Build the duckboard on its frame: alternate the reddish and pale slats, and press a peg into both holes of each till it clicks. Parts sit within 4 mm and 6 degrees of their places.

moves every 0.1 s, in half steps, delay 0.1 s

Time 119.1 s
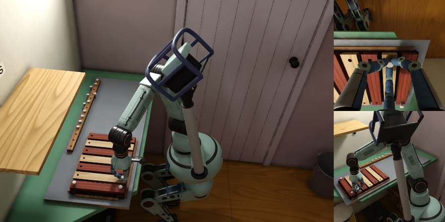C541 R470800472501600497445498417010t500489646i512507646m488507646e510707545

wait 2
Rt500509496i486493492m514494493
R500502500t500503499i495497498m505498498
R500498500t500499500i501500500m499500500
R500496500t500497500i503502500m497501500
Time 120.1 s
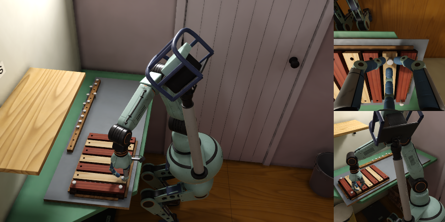C541 R470796473501600497445498417028t500479647i519511647m481511646e510707546

R453482554i502501500m499501500
R438494573
R432500582
R431502584503500501500
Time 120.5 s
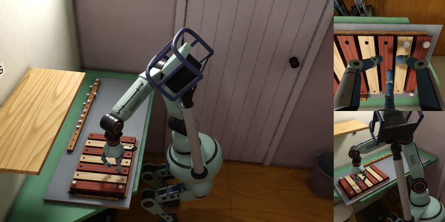C541 R459793486502600497444498417036t500474647i522513647m478513646e511705551

R431504584
R432504582
R432504580
R432504582503500503500
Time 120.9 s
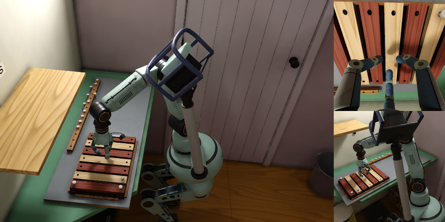C541 R444794504501600497445499417036t500474647i522513647m478513646e510705554

R432504582
R430504582
R430506582
R432506580503500501500
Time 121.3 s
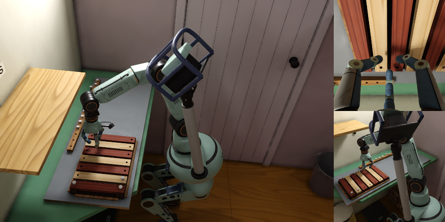C541 R427795524501600498445499417036t500474647i522513647m478513646e504708555

R432504582
R432506582
R432506582
R434506579503500503500
